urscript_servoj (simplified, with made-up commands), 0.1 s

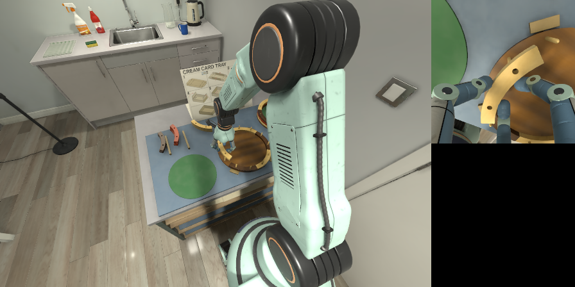R joints 2 26 116 0 34 87, 430 -17 82, -1 0 -100, 0 -100 0, 32, tips 0 -24 147, 20 13 146, -20 13 146. Torso joints 311. Base. Head -22 53. Camera 38 182 696, 56 -23 -80, -37 -93 0
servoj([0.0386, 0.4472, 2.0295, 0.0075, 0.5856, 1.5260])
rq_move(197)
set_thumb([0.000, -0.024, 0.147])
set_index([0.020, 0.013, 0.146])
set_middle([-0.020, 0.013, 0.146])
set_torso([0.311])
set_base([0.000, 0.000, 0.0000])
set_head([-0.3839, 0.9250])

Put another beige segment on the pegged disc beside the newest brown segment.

servoj([0.0328, 0.4509, 2.0404, 0.0076, 0.5713, 1.5324])
rq_move(223)
set_thumb([0.000, -0.020, 0.146])
set_index([0.019, 0.011, 0.145])
set_middle([-0.019, 0.011, 0.146])
set_base([0.000, 0.000, -0.0001])
